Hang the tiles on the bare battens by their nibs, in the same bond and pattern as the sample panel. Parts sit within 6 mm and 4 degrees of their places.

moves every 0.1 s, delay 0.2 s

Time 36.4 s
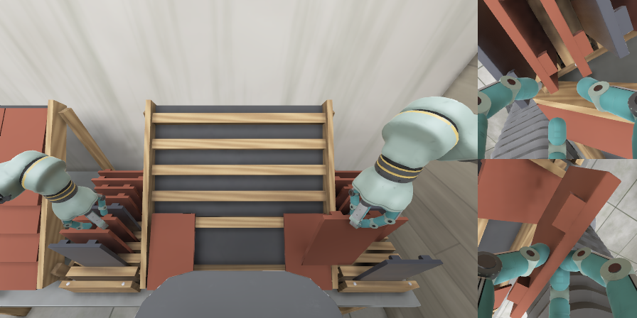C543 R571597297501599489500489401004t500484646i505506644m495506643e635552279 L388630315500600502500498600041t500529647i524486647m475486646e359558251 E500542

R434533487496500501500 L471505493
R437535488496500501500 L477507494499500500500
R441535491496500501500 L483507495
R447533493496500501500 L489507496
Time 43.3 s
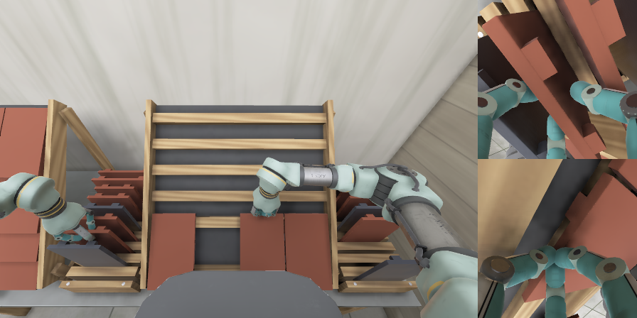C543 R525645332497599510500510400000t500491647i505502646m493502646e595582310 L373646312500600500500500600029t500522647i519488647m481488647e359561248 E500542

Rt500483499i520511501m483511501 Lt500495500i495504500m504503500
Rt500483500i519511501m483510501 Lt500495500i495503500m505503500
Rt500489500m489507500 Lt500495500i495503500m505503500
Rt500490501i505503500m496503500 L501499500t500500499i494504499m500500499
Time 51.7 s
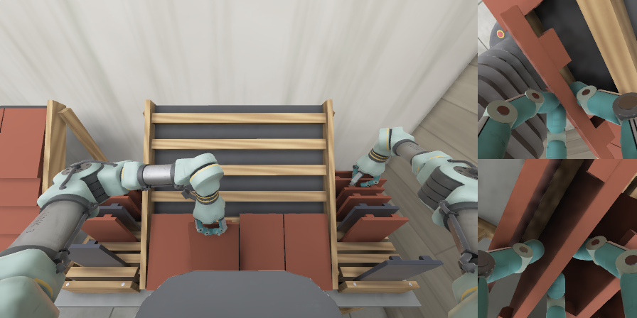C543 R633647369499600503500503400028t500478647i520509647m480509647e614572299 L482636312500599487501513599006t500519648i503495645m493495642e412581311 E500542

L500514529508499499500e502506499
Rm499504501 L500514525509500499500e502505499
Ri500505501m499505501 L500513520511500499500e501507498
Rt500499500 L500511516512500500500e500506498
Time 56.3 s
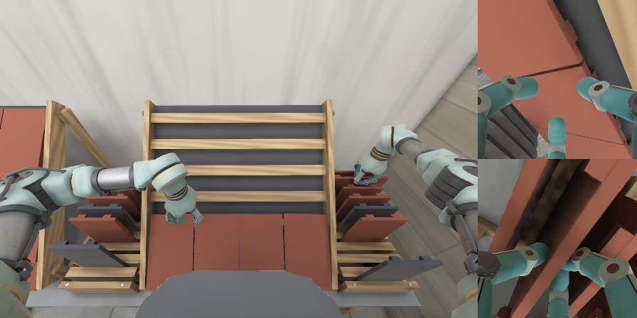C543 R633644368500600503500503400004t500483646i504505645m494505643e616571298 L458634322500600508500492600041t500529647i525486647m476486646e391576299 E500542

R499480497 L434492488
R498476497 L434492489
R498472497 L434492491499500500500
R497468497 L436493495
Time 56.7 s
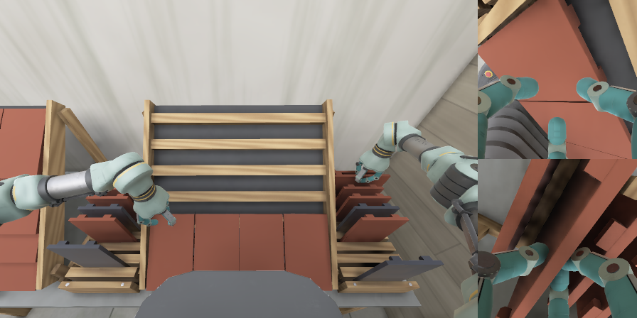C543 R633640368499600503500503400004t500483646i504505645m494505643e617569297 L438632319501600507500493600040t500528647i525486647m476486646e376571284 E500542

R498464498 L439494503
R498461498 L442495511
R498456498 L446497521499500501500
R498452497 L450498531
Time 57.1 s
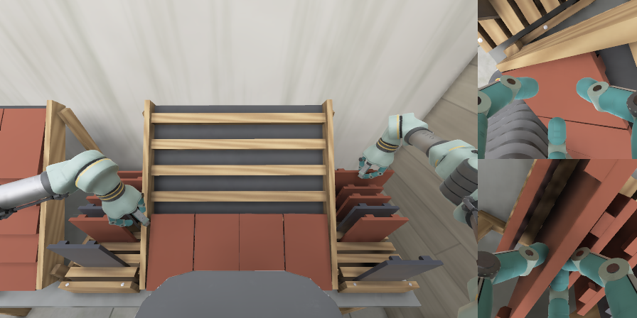C543 R633632368500600503500503400004t500483646i504505645m494505643e619564297 L417630319501600506500494600040t500528647i525486647m476486646e364566266 E500542

R498446497 L454500539
R498441497 L456501545
R497435498 L458502548500500500500
R497429498 L458502550
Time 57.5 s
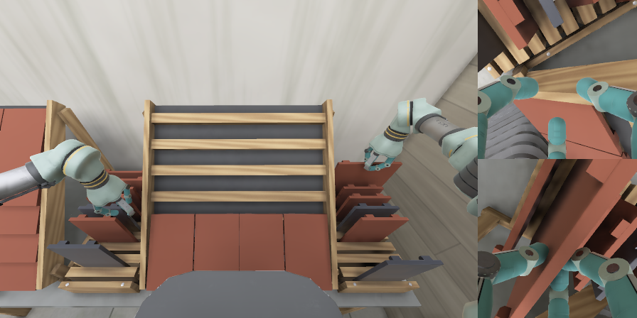C543 R633621368500600503500503400004t500483646i504505645m494505643e620558296 L404629328500600505500495600040t500528647i525486647m476486646e364565265 E500542

R497424498 L459502550500500500500
R497420497 L458502550
R497419495 L458502550
R497419493 L459502549500500500500
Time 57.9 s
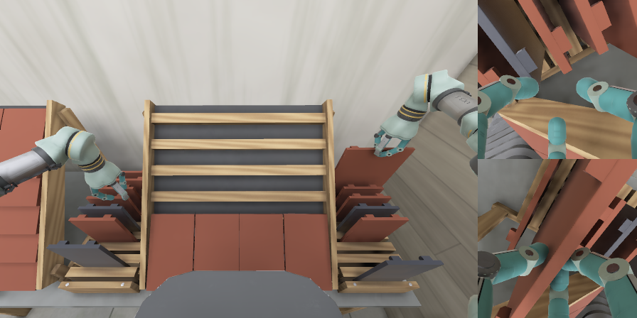C543 R633599368499600503500503400004t500483646i504505645m494505643e618545296 L390631346500600504500496600040t500528647i525486647m476486646e369565275 E500542

R497425487 L462504545
R497431480500500500500 L467506540
R497442470499500500500 L473507532500500501500
R497452461 L479507524
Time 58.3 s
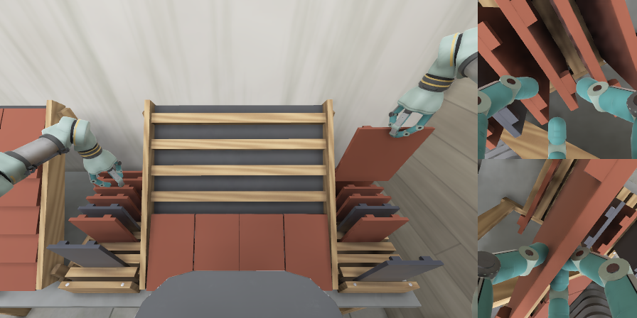C543 R633577366499600503500503400004t500483646i504505645m494505643e615533296 L378632361501600504501496600040t500528647i525486647m476486646e377566287 E500542

R494463452498500500500 L486507514
R489474446497500500500 L491506507
R482485441497500500500
R475494439496500500500
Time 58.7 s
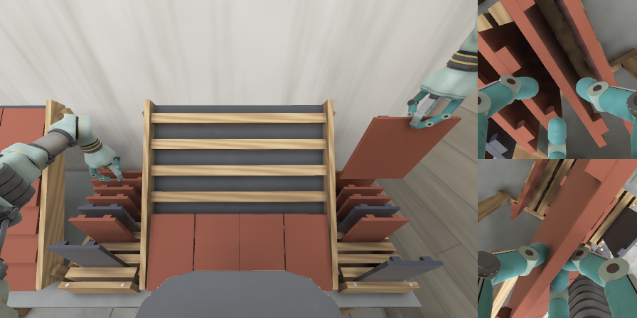C543 R633566356500600501500501400004t500483646i504505645m494505643e620527288 L373634367501600503501497600040t500528647i525486647m476486646e384567294 E500542

R468500439496500500500
R461504441496500500500
R454507445496500500500
R448510448496500500500
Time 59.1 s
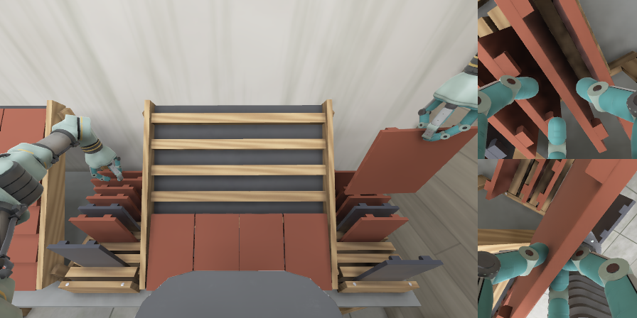C543 R624567336500600497500497400004t500483646i504505645m495505643e634529271 L372635369500600504501496600040t500528647i525486647m476486646e386567297 E500542

R444511451495500500500
R441513454495500501500
R440515458495500501500
R439517463495500501500
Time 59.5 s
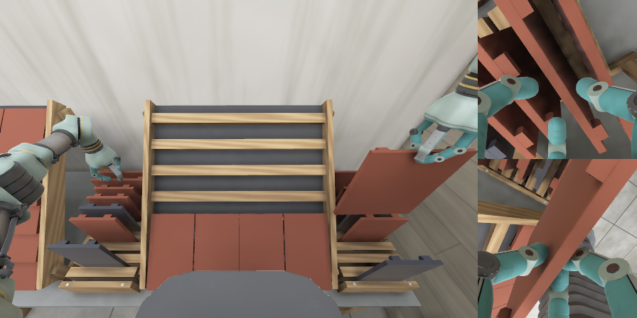C543 R609572321501600492500492400004t500483646i504505645m494505643e638534265 L372635369500600504501496600040t500528647i525486647m476486646e386568297 E500542

R438519469496500501500
R437522476496500501500
R435525483496500501500
R434528489495500501500e477519548
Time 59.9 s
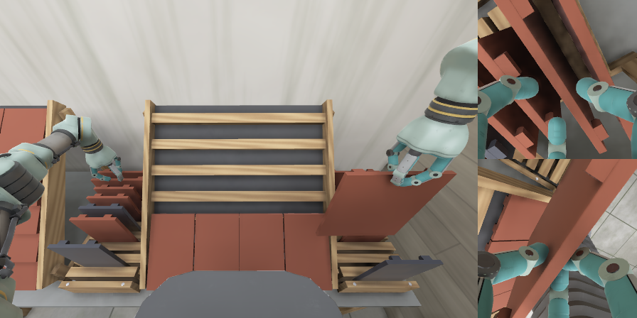C543 R593578312501599488500488401004t500483646i504505645m495505643e638537267 L372635369500600504501496600040t500528647i525486647m476486646e387568297 E500542

R435529495495500501500e470522554
R438529499495500501500e468523553
R445526501e468521547
R452522502497501501500e470518540
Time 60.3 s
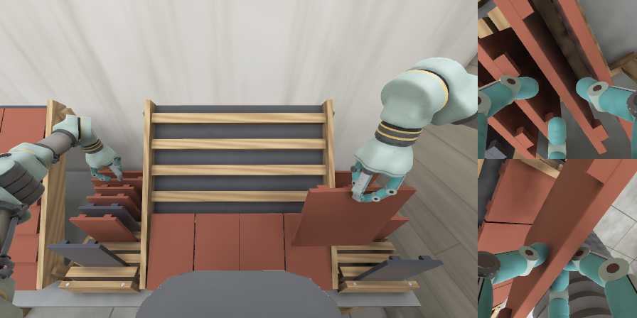C543 R572589308501599483500483401004t500483646i504505645m494505643e631544283 L373635369500600504501496600040t500528647i525486647m476486646e387567297 E500542

R460517501e472514533
R468513501498500501500e477511526
R477507500e482507519
R485503500499500500500e487502513
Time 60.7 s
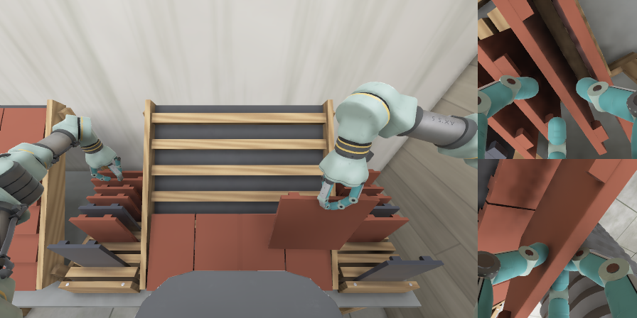C543 R558597309500598481500481402004t500483646i504505645m494505643e623550294 L373636369500600504501496600040t500528647i525486647m476486646e387567297 E500542

R492499499
hold
hold
hold
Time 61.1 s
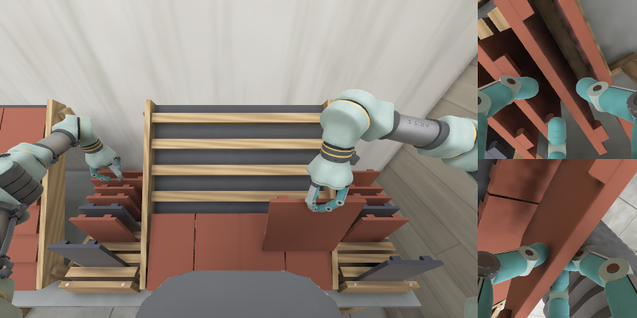C543 R554599309500598480500480402004t500483646i504505645m494505643e619551297 L373635369500600504501496600040t500528647i525486647m476486646e387567297 E500542

hold
R500494498499500500500
L502498497
L503498496
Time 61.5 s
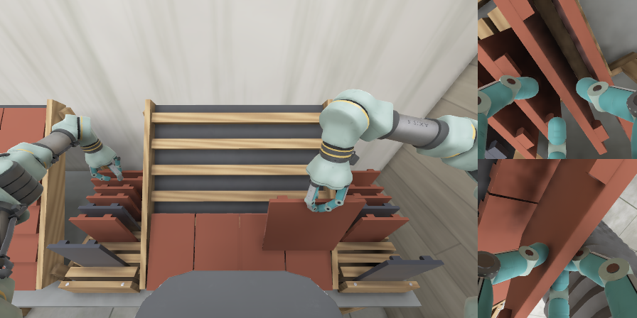C543 R554599309500598480500480402004t500483646i504505645m494505643e619551297 L372635369500600504501496600040t500528647i525486647m476486646e387567297 E500542

hold
hold
hold
hold
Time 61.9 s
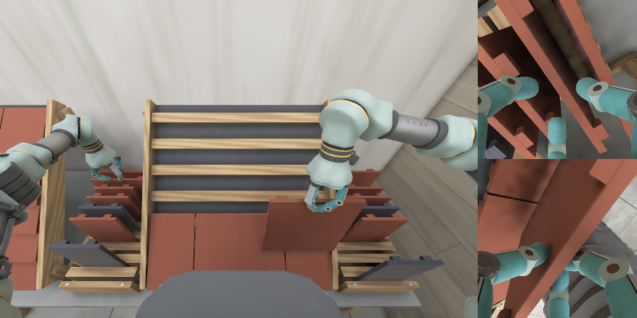C543 R554599309500598479500479402004t500483646i504505645m494505643e619551297 L373635368500600504501496600040t500528647i525486647m476486646e386567296 E500542

R501497499 L499499497t500495500i495502500m503502500
R501500499 L498501497
R502507500 L498505497t500496500i496502500m503502500
R502512501500500501500 L500509497t500497499i497502499
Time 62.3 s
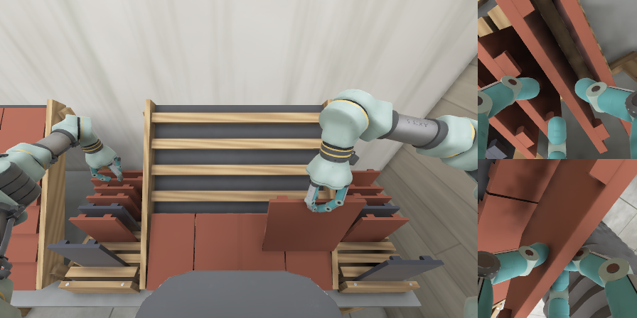C543 R554600309500598479500479402004t500483646i504505645m494505643e619551297 L373635368500600504501496600034t500525647i521487647m477487646e386567296 E500542

R502515506 L501513498t500493497i492505496m508505497
R502516513501500501500 L501515498t500499500i500501500m502501500
R501514522502500500500 L501517498t500502501i502499501m500500501
R501511529504500500500 L501517497
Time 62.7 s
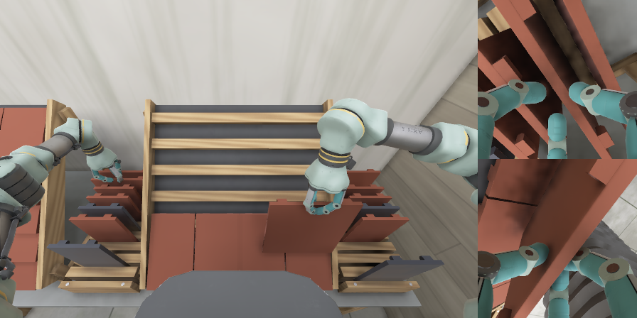C543 R555605311499598479500479402004t500483646i504505645m494505643e620554297 L372639368500600504501496600022t500519645i516491645m483490645e387569297 E500542

R501510534506500500500 L501516497
R501511537507500500500 L500514497
R501513538507500500500 L501511497
R501515538507500500500t500528483 L501509497
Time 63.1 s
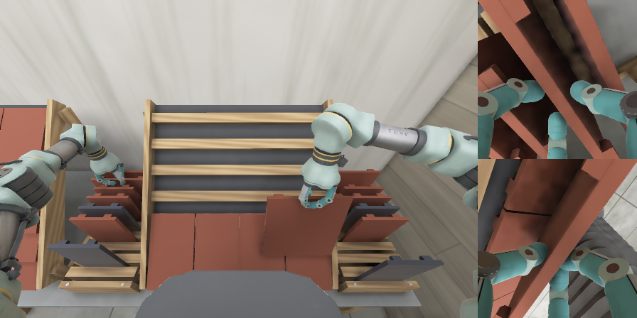C543 R555610321499599483500483401005t500482646i504504644m495505643e618556298 L372644369500600504501496600028t500522646i519490646m481490646e389572298 E500542

R502516536507500500500
R502517534507500500500 Li500497501m499497501
R502518531507500500500i473483475m524486479 Lm499496501
R502518528507500500500t500532480
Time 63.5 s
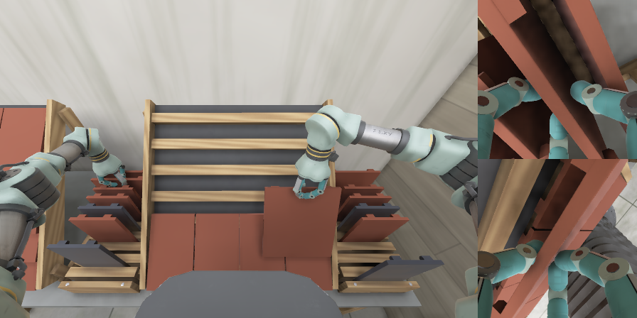C543 R555617333499599488500488401006t500479648i504504644m494503642e615558301 L373647369500600503501497600028t500522646i520490646m481491646e390574299 E500542

R501517525509500500500t500532480 Li500497500m499495500
R501515521510500500500 Li500496500
R500513517512500500500 Lm498494501
R500511513512500500500
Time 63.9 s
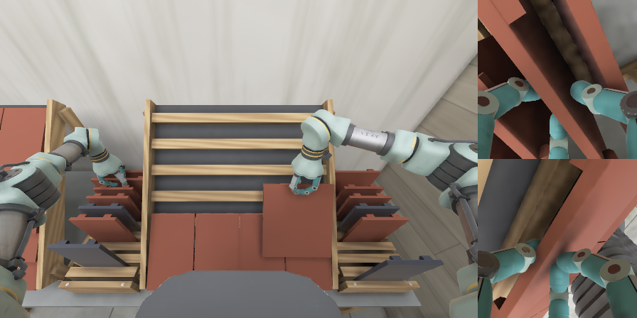C543 R556622340499600490500490400009t500478649i503507644m494506642e613561303 L373647369500600504501496600028t500522646i520490646m481491646e391574299 E500542

R500509509512500500500 Li501496501
R500507506512500500500 Lm498494501
R500505503511500500500 Li501496501
R500503501511500500500 Lt500501500
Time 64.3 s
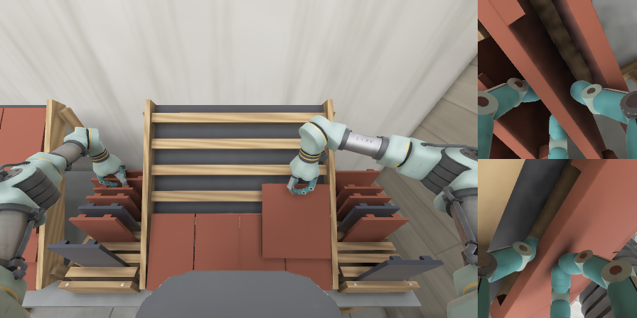C543 R556628344499600497500497400014t500474649i503509644m494508642e612564303 L373647369500600504501496600028t500522646i519489647m481490646e391574299 E500542

Lm498493501
R501500500
R501499501
Li501495500
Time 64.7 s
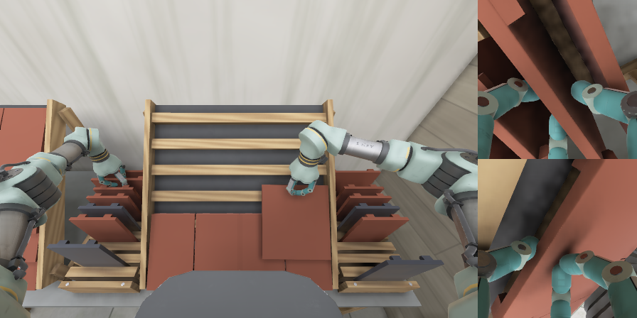C543 R556629344499600501500501400015t500473650i503510644m494508642e613565302 L373647369500600504501496600029t500523646i520489647m481490646e391574299 E500542

hold
Li501495501m498492502
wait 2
R501500501t500534481i476481478m522483482 Lt500495500i496501500m504500500
Rt500521489i492491492m508492494 Li495502500m505502500
Rt500504496i512503501m490502503 Lt500495500i495502500m506502500
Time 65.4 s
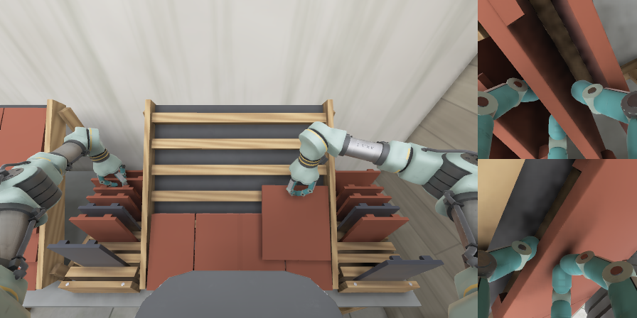C543 R556629344499600502500502400016t500474650i503510644m494509642e614566302 L373647369500600504501496600029t500523646i520489647m480489647e391574299 E500542

Rt500498497i519507503m483506504 Lt500495500i495502500m506502500
Rt500495498i519506503m482506504 Lt500501500i494502500m502499500
Rt500494499i515501502m485504503 Li494502499
Rt500493500i507498500m494501501 Lt500501499i493502499m500499499
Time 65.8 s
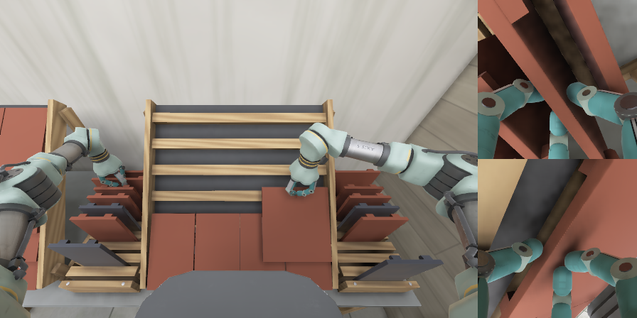C543 R556629346499600506500506400028t500476646i515515646m483513645e614566302 L373647369500600504501496600019t500518647i516493647m485493648e391574300 E500542

Rt500493501i502498500m499499500 Li494503499
Rt500492502 Lt500499500i494503500
Rt500492502 Li495503499
Rt500492502 Li494504499
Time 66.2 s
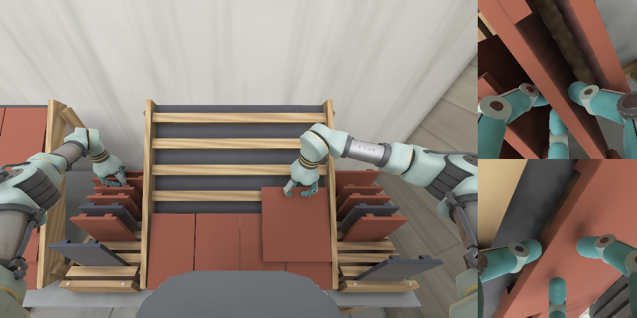C543 R556629346499600507500507400039t500475645i525514646m474515647e615566302 L372647369500600504500496600015t500520647i510494647m486494646e391574300 E500542

Rt500492502 Lt500489495i487508491m513505494
Rt500491502 Lt500479489i476515480m525512484
Lt500472483i470519469m530517475
R501499500 L502496499t500479488i477516479m521512484
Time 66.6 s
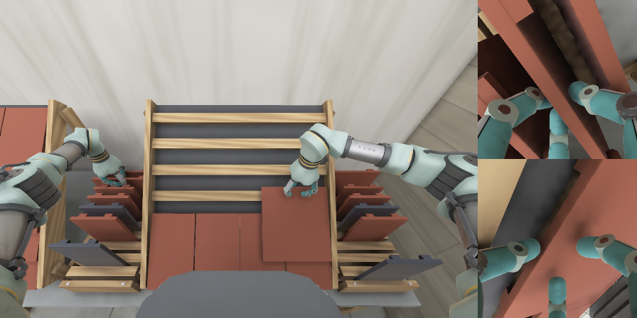C543 R556629346499600507500507400040t500473646i525514646m475515647e615566302 L372647369500600503500497600007t500519646i504495646m491495644e391574300 E500542

R501497500t500492502 L502494499t500482491i481514483m518511487
R501492498 L502492499
R501486496t500492502 L502490499t500479489i478516480m520512484
R503481492t500493501 L502489499t500476487i475518476m523514481
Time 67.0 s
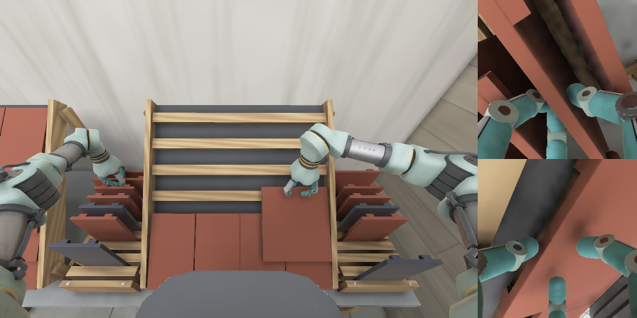C543 R556629346499600507500507400041t500471647i525514646m475515647e615566301 L373647369500600503501497600005t500518646i503495645m493495644e391574300 E500542

R506477487 L502488498t500474484i472519472m526515477
R512477482t500501499 L502486497
R517478478t500506499 L502485496
R523483475t500506499 L502485496
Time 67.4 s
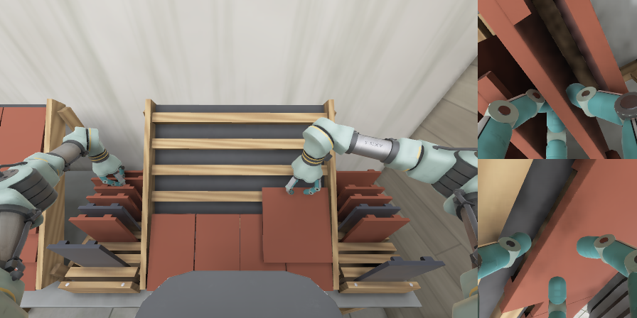C543 R557623342499600507500507400045t500465648i525514646m475514647e618562298 L373647368500600503501497600005t500517646i503495645m493495643e390573297 E500542

R529490473499500500500t500505499 L503487497
R534497473 L502483498
R538503472t500501500 L502484498
R539505471499500500500 L502483498
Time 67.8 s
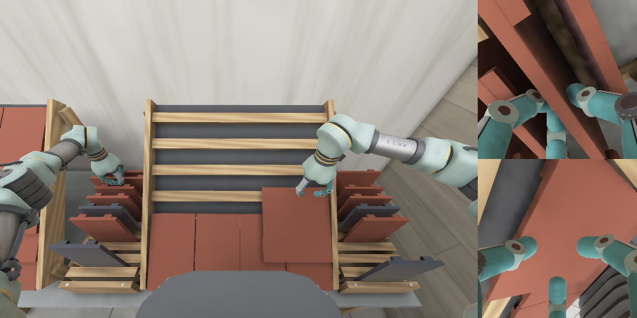C543 R565619336499600506500506400041t500471646i525514646m475514647e625560292 L373644368500600503501497600005t500517646i503495645m493495643e389572297 E500542

R540506470499500500500 L502484497
R540506470499500500500 L502481497
R540506470 L502477497
R540506471499500500500 L502473497
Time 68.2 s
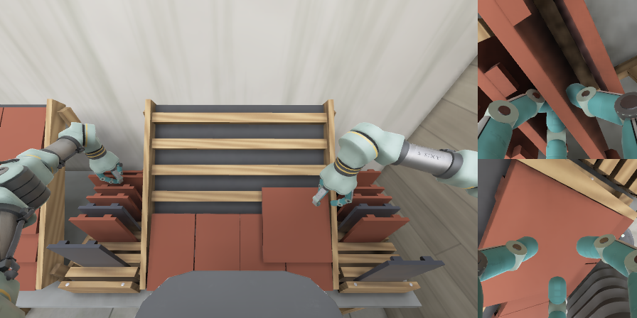C543 R576621327500600505500505400041t500472647i525514646m475514647e634560281 L373641368500600503501497600005t500517646i503495645m493495643e388570297 E500542

R540506471498500500500 L503470497
R540506471 L503466498
R541506471 L503462498
R541506470499500500500 L502457498
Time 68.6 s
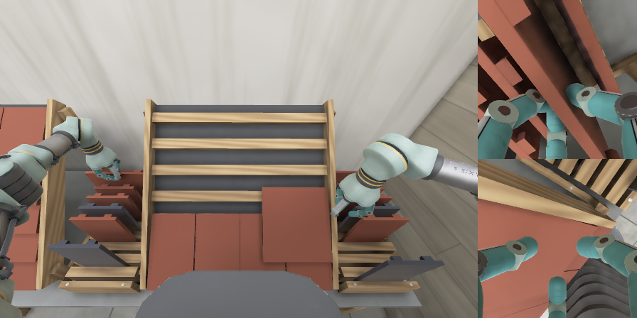C543 R588623319500600504500504400041t500472647i525514646m475514647e641560268 L373635368500600503501497600005t500517646i503495645m493495643e387567296 E500542

R540506470 L502452497
R540506470499500500500 L502446497
R540506471 L502441497
R540506471499500500500 L502436498
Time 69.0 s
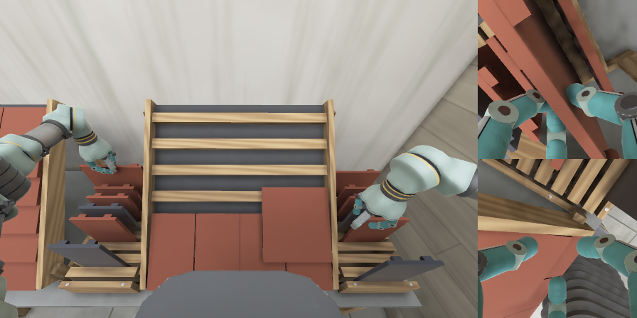C543 R600625310500600503500503400041t500472647i525514646m475514647e646559254 L373623368500600503501497600005t500517646i503495645m493495643e385560296 E500542

R540507471 L502431498
R541506471499500500500 L502426498
R541506471 L503420498
R540506471499500500500 L503417496
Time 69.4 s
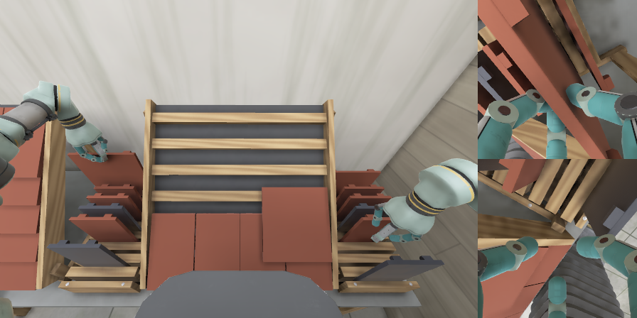C543 R612627302500600502500502400041t500472647i525514646m475514647e649558240 L372606368500600503501497600005t500517646i503495645m493495643e386550296 E500542

R539507471 L503417494
R537508473499500500500 L503420489m525515478
R534510475 L503426482
R528511479 L503432474500500500500
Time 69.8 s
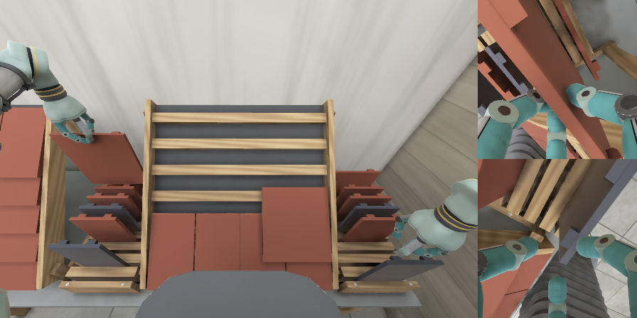C543 R622629295500600501500501400041t500472647i525514646m475514647e649556230 L372585368500600503501497600005t500517646i503495645m493495643e389540298 E500542

R522511483 L503440465499500500500
R515509487 L505450457498500500500
R509507492 L510461451497500500500
R505505495 L517473447497500500500
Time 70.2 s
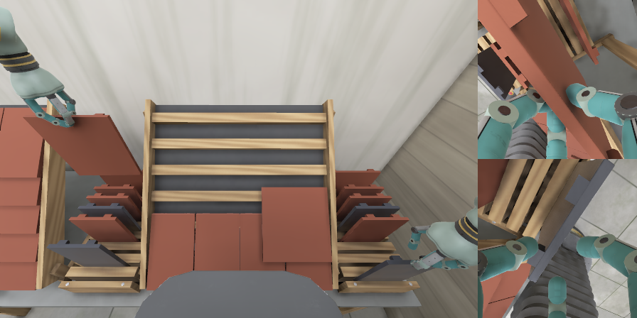C543 R631633288499600500500500400041t500472647i525514646m475514647e648554222 L373565360500600502501498600005t500517646i503495645m493495643e387527291 E500542

L525484446496500500500
L534494448496500500500
L542501451496500500500
L551508456496500499500
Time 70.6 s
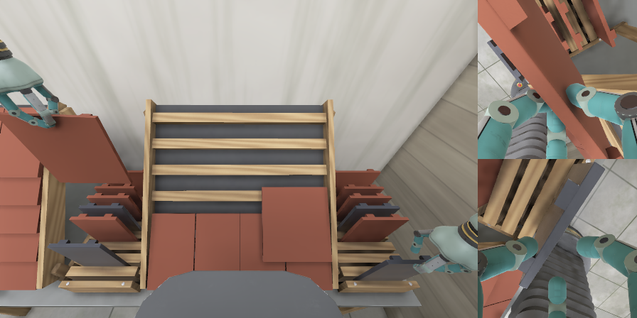C543 R633634288500600500500500400041t500472647i525514646m475514647e649554222 L379560344500600499501501600005t500517646i503495645m493495643e377525278 E500542

R502500499499500500500 L558513461496500499500
L564517465496500499500
L567519468496500500500
L568520469496500500500
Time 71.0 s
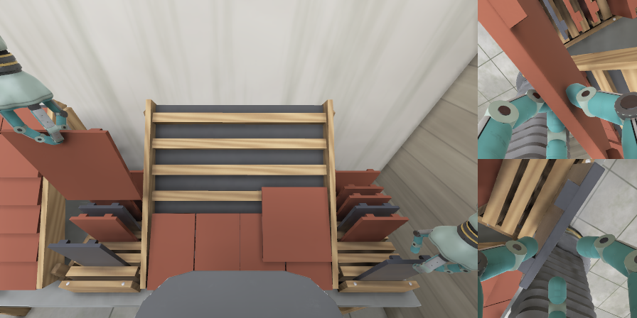C543 R633634288500600500500500400041t500472647i525514646m475514647e649554222 L394565332500600494501506600005t500517646i503495645m493495643e372530273 E500542

L568521469496500499500e505516518
L568521469495500499500e509515523
L568521469495499499500e513516528
L567522470495499499500e517518533
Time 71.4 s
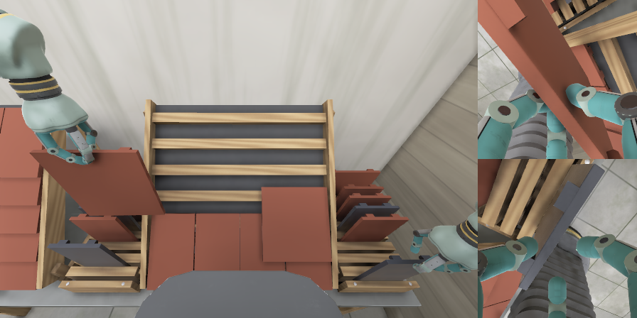C543 R632635288500600499500499400041t500472647i525514646m475514647e648554222 L415573322499599490501510599005t500517646i503495645m493495643e372535276 E500542

L565525472496500499500e521520536
L561527476496500499500e522525537
L555529480496500499500e524525536
L547530485496499499500e524526533
